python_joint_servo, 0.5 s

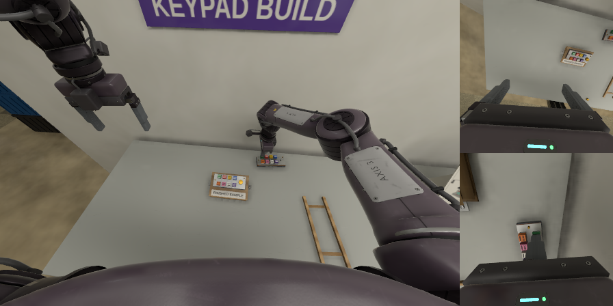R joints 86 8 -127 40 -60 25 -139, 633 -173 57, 0 0 -100, 100 -1 0, 0. L joints -17 141 35 109 -78 48 137, 432 276 431, 0 0 -100, 0 -100 0, 110. Torso joints 850. Base. Head 0 51. Camera 133 1 695, 62 0 -78, 0 -100 0
right.servo_j([1.496, 0.133, -2.225, 0.693, -1.049, 0.434, -2.424])
right.gripper.move(0.000)
left.servo_j([-0.288, 2.460, 0.604, 1.896, -1.366, 0.833, 2.399])
left.gripper.move(0.110)
torso.move(0.850)
base.move(0.000, 0.000, 0.000)
head.move(0.001, 0.896)

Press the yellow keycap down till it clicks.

right.servo_j([1.532, 0.271, -2.176, 0.905, -1.036, 0.334, -2.399])
left.servo_j([-0.287, 2.460, 0.605, 1.897, -1.366, 0.833, 2.400])
